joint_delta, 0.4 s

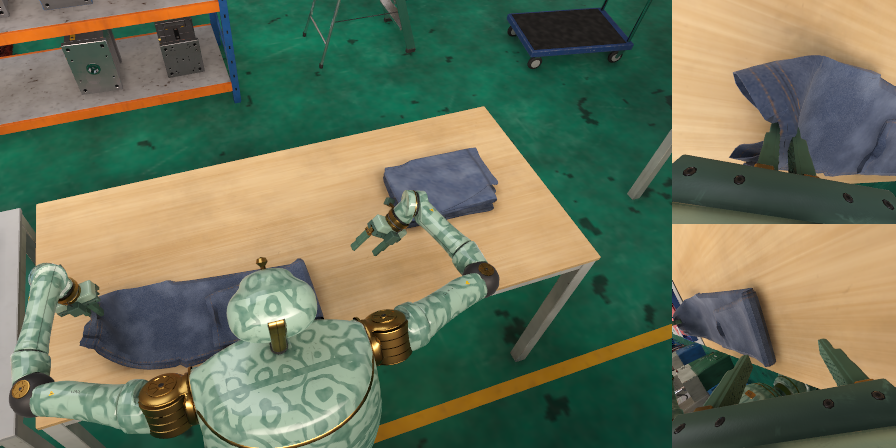R joints 63 75 -55 95 -88 95 -16, 457 -349 132, 1 64 -76, 0 -76 -64, 85. L joints 72 67 -60 83 128 -110 50, 504 433 101, 1 -23 -97, 1 -97 23, 11. Torso joints 284. Base. Camera -382 64 1437, 58 -22 -79, -32 -95 2

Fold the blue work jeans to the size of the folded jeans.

R500500500500500500500500 L547496489542525451581495 B500500500
